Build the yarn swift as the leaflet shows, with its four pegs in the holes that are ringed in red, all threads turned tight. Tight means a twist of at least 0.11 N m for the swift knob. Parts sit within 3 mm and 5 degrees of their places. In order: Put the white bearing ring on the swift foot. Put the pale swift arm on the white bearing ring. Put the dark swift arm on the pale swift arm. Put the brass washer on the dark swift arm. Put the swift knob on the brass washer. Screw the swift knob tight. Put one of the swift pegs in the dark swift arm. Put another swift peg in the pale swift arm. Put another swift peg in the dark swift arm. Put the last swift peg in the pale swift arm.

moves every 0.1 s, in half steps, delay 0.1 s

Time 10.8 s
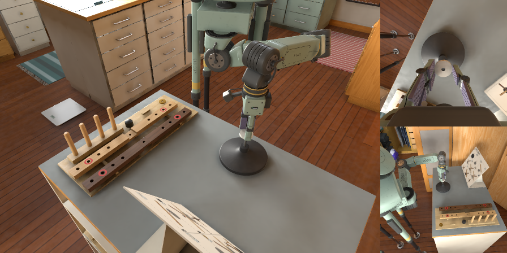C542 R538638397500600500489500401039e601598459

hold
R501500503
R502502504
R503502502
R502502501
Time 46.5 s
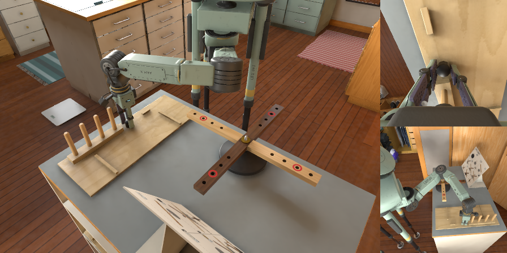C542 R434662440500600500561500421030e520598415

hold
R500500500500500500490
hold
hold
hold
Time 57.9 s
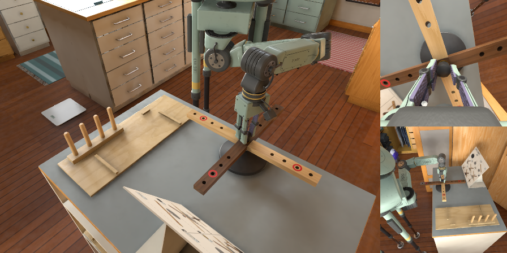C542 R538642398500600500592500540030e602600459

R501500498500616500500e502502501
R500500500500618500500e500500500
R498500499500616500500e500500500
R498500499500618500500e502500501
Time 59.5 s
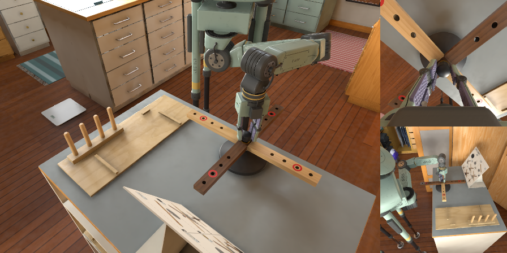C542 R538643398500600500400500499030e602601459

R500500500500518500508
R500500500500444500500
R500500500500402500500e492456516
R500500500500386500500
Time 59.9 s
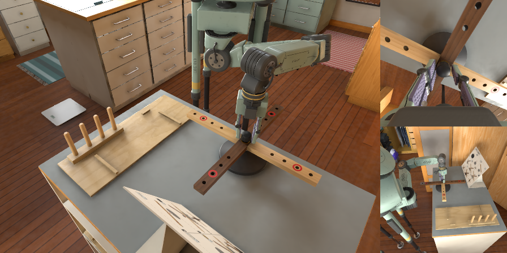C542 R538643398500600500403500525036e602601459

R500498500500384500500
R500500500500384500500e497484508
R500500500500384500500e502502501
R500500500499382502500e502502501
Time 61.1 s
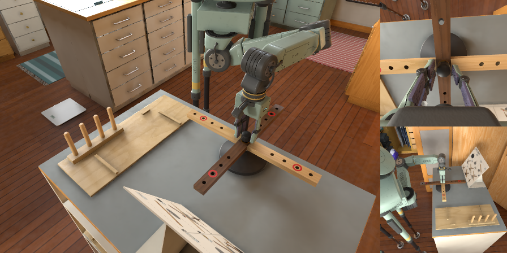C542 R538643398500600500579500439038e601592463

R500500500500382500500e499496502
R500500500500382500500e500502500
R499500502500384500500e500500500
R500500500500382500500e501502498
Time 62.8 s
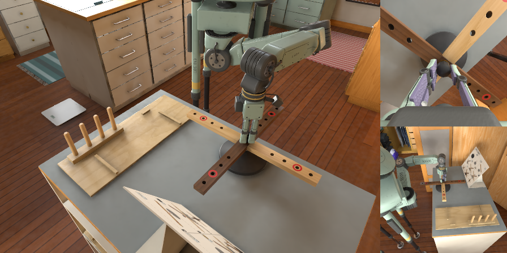C542 R538643398500600500505500600030e601594462

R500500500500612500500
R500500500500616500500e503520492
R500500500500618500500
R500500500500618500500e500502500
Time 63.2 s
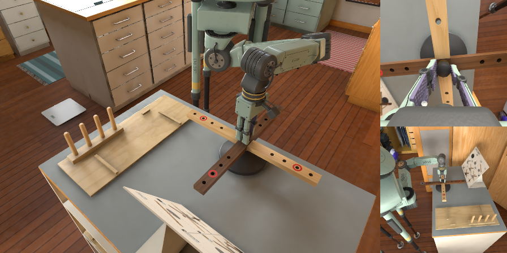C542 R538643398500600500581500559030e602600459

R500500500500618500500e499494502
R500500500500616500500e497492501
R500500500501618498500e500498500
R500500500500614500500e500500500
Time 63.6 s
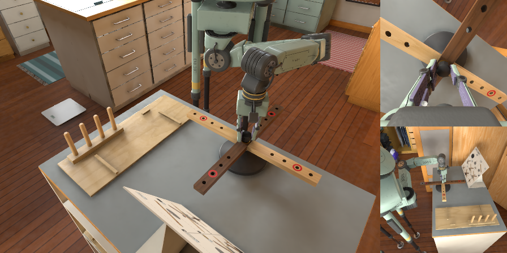C542 R538643398500600500596500473030e602601459

R500500500500620500500e499504497
R500500500500618500500e498498499
R500500500500618500500e499502497
R500500500498618499500e498498499
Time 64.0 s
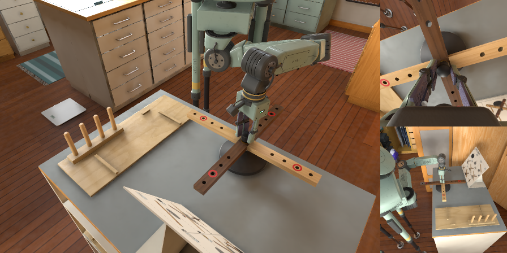C542 R538643398499600500541500409030e602601459

R500500500498618499500e499504497
R500500500500616500500e498500499
R500500500500618500500e498490503
R500500500498618499500e501496503
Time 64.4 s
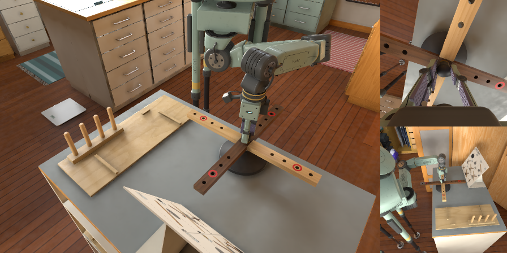C542 R538643398500600500455500411030e602601459

R500500500498618499500e500498500
R500500500500618500500e499502497
R500500500500616500500e498500499
R500500500500612500500e500500500
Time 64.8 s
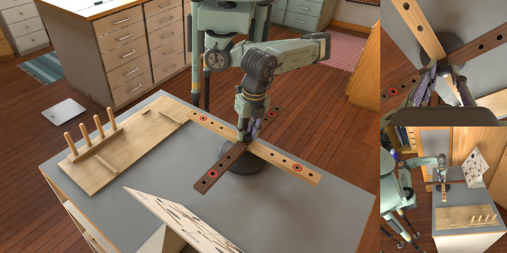C542 R538643398500600500402500478030e602601459

R498500499500592500510
R498500499500518500508
R498500499500446500500
R500500500500402500500e495456520
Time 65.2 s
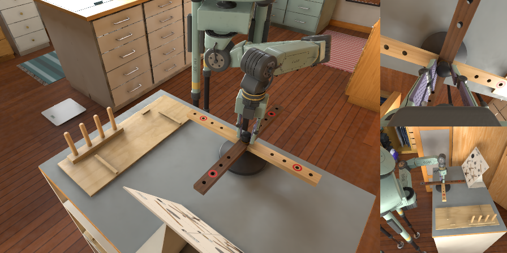C542 R538643398500600500405500533034e602602458

R502500501500388500500
R502500501500386500500
R501500498500384500500e497486508
R501500498500382500500e501504498
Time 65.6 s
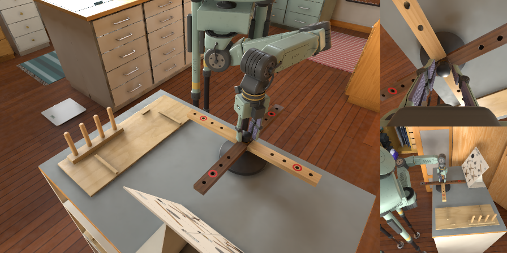C542 R538643398500600501410500456038e600592462

R498500499499384502500e502502501
R500498500500384500500e503504499
R502500501500384500500e501498503
R500500500500386500500e502504501
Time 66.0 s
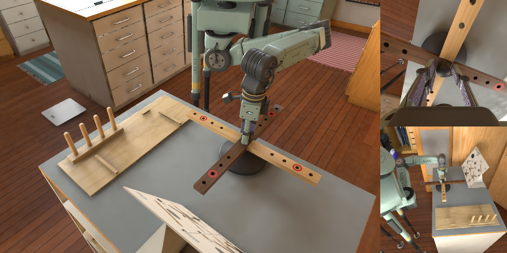C542 R538643398500600500478500403038e601593462

R500500500500386500500e500494504
R500500500500382500500e500500500
R502500501500384500500e502500501
R500500500500384500500e502502501
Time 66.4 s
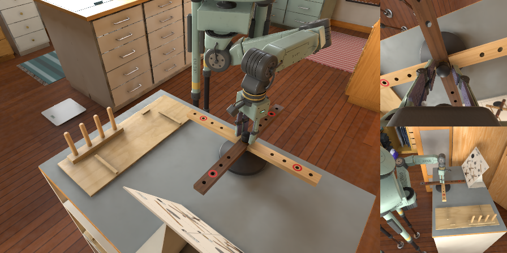C542 R538643398500600500560500420038e601592463

R500500500500384500500e500502500
R500500500500382500500e499498502
R500500500500384500500e501504498
R499500502500382500500e500500500
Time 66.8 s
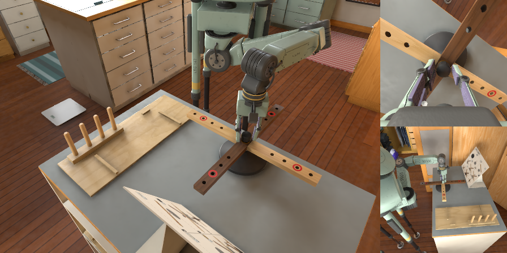C542 R538643398500600500600500495038e601592463

R499500502500384500500e501502498
R500500500500382500500e501502498
R498500499500384500500e500500500
R500500500500394500500e499502497
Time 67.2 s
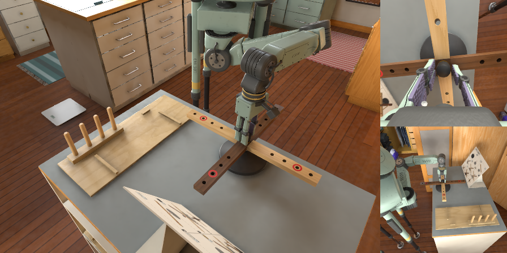C542 R538643398500600500567500575038e601593463

R500500500500406500488e501504498
R500500500500442500500
R500500500500480500500
hold
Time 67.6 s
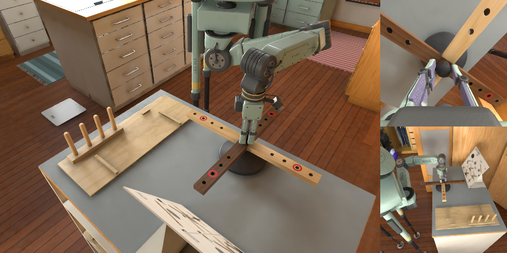C542 R538643398500600500508500600031e601593463

hold
R500500500500540500495
R500500500500580500500
R500500500500602500500
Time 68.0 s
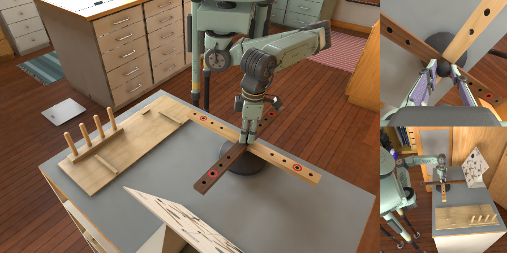C542 R538643398500600500517500599030e601594462

R501500498500610500500
R501500498500618500500e504522490
R501500498500616500500e501514494
R500500500500616500500e501498503
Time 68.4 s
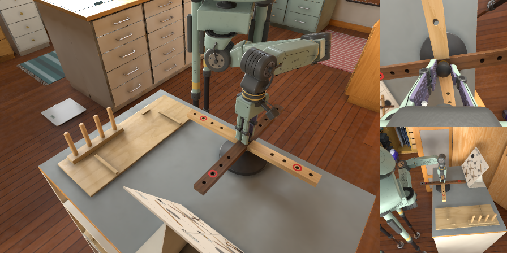C542 R538643398500600500584500555030e602601459

R500500500500616500500e500502500
R500500500500614500500e501498503
R498500499500616500500e503506499
R498500499500616500500e500498500
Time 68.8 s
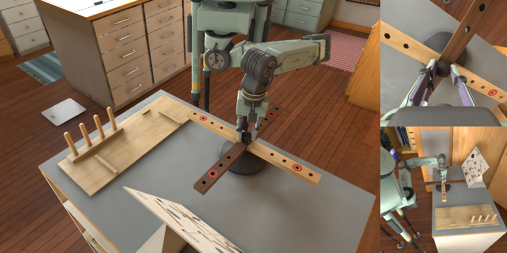C542 R538643398500600500598500481030e602601459

R498500499500618500500e499494502
R498500499500618500500e501496503
R498500499500616500500e500500500
R498500499500616500500e500498500
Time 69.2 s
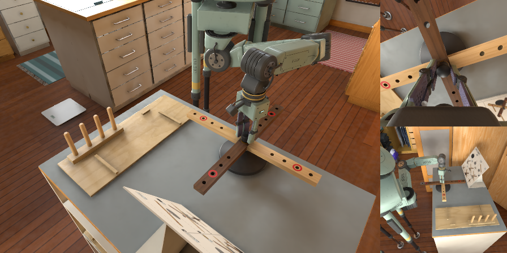C542 R538643398500600500538500408030e602601459

R498500499500616500500e499502497
R498500499500616500500e498498499
R500500500500614500500e498500499
R500500500500618500500e500500500
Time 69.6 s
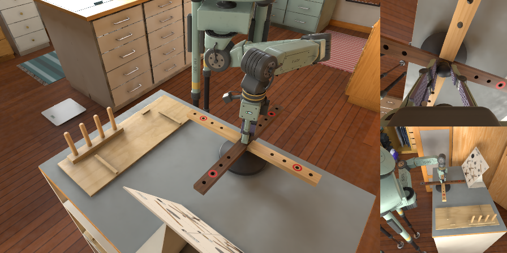C542 R538643398500600500454500411030e602601459

R500500500500616500500e499502497
R499500502500614500500e498498499
R499500502500616500500
R500500500500608500500e500500500
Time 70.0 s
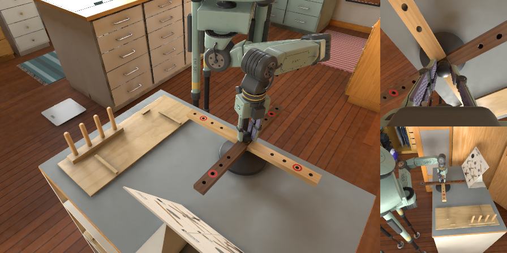C542 R538643398500600500402500480030e602601459

R500500500500588500510e498490503
R500500500498518499508
R500500500500446500500
R500500500500402500500
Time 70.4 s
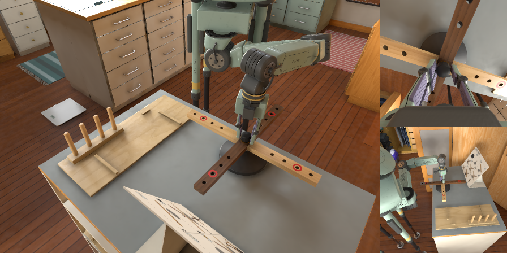C542 R538643398500600500407500537032e602601459

R500500500500388500500e491452518
R500500500500386500500e492464514
R500500500500384500500e496484507
R501500498500382500500e501504498
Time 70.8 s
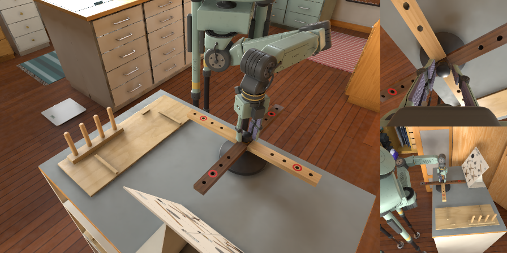C542 R538643398500600500410500457038e601593462

R501498498499384502500e502500501
R500500500499386502500e502504501
R502500501500386500500e500502500
R500500500500386500500e501504498
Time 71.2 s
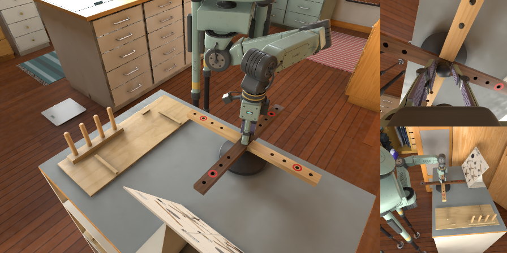C542 R538643398500600500467500406038e601593463

R500500500500386500500e499494502
R500500500500386500500e499496502
R502500501500384500500e502502501
R500500500499384502500e501500503
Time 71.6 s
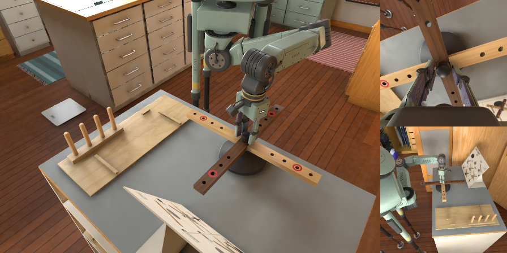C542 R538643398500600500550500414038e601592463

R500500500500386500500e503504499
R500500500500386500500e500500500
R500500500500384500500e500500500
R499500502500386500500e501504498
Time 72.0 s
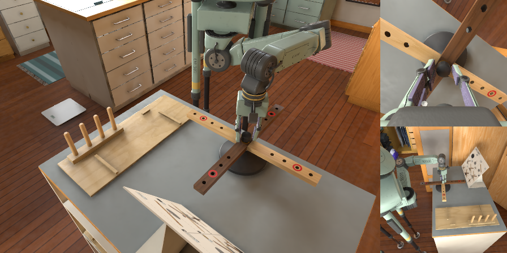C542 R538643398500600500600500495038e601592463

R500500500500386500500e499502497
R500500500500384500500e499496502
R500500500500386500500e497494501
R499500502499392502500e500502500
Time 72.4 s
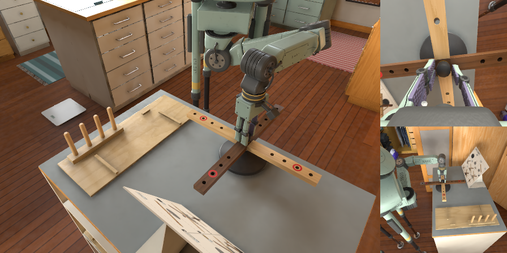C542 R538643398500600500568500573038e601592463

R500500500499404502488e503504502
R500500500500444500500
R500500500500480500500
hold
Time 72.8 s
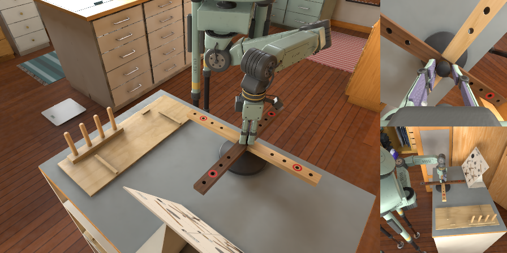C542 R538643398500600500509500600033e601592463

R500500500502500501500
hold
R500500500500500500496
hold
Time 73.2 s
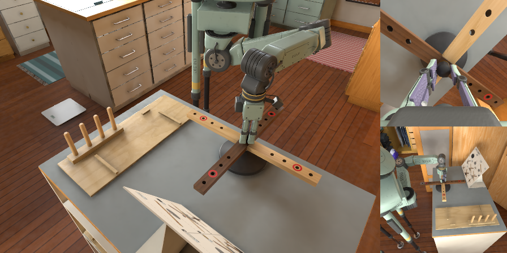C542 R538643398500600500507500600030e601592463

hold
R500500500500538500500
R500500500500578500500
R500500500500598500500
R500500500500606500500e507546481
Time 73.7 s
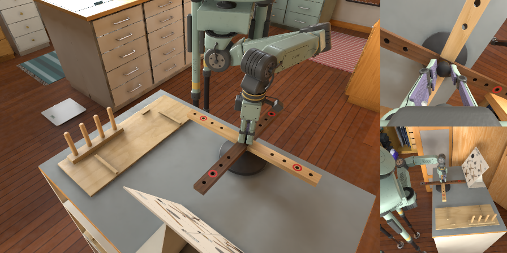C542 R538643398500600500536500593030e601595462

R500500500500614500500e504524490
R500500500500612500500e500510496
R500500500498612499500e498498499
R500500500500612500500e501504498
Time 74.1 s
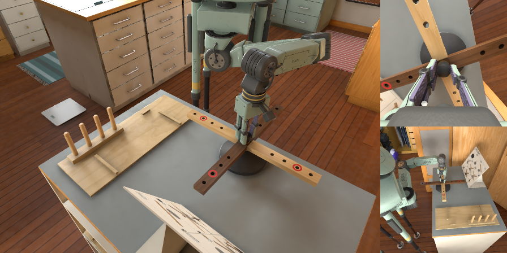C542 R538643398500600500593500537030e602601459

R500500500500612500500e499494502
R500500500500612500500e498498499
R500500500500612500500e499496502
R500500500500612500500e499502497
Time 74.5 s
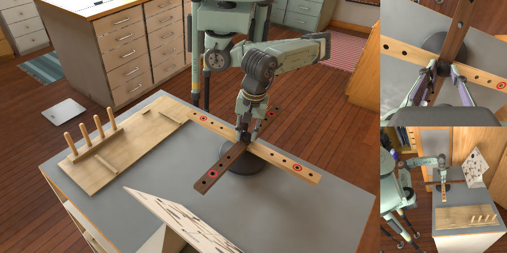C542 R538643398500600500593500464030e602601459

R500500500498610499500e500508496
R500500500498614499500e499502497
R500500500500614500500e500500500
R498500499500614500500e501496503
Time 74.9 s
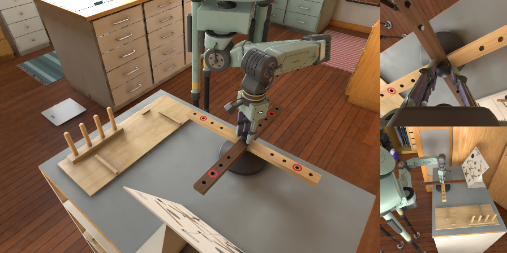C542 R538643398500600500525500403030e602601459

R498500499500614500500e501496503
R498500499500612500500e500498500
R500500500500614500500e500500500
R500500500500608500500e501498503
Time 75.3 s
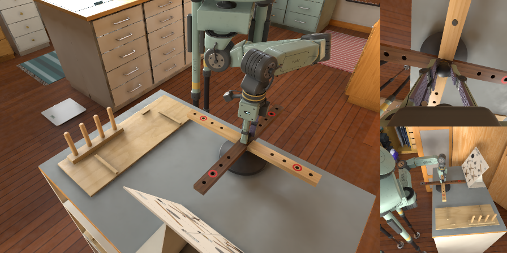C542 R538643398500600501452500412030e602601459

R498500499500592500500
R498500499500572500500e500498500
R498500499499564502500e500488507
R500500500499562502500
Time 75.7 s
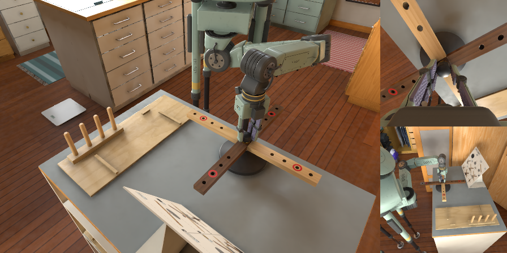C542 R538643398500600501404500473030e602601459

R500500500500562500500
R498500499500556500500
R498500499499536502500
R500500500499514502505
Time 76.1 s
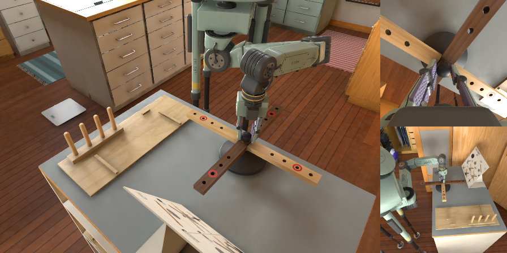C542 R538643398501600501402500518030e602603458

hold
hold
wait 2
R499500502501520498500
R499500502501540498500e501504498
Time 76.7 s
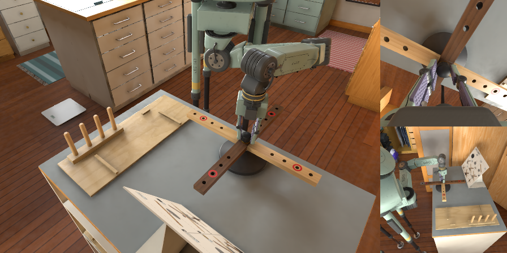C542 R538643398500600500403500524029e602604458

R500500500500546500500e499484506
R500500500500544500500e499480509
R498500499498528499500
hold
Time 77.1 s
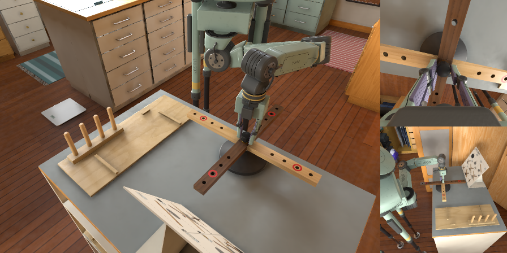C542 R538643398499600500414499552030e602603459

hold
R498500499500472500510
R498500499500440500508
R500500500501424498500
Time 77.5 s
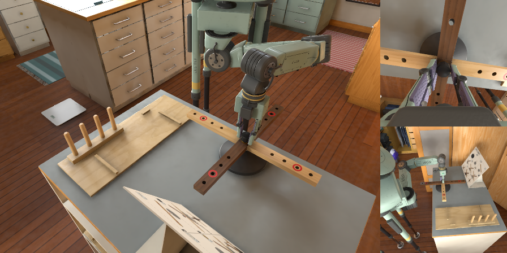C542 R538643398499600500412499548031e602602459

R501500498500416500500
R501500498500412500500e494462517
R500500500500414500500
R500498500500420500500e499488506
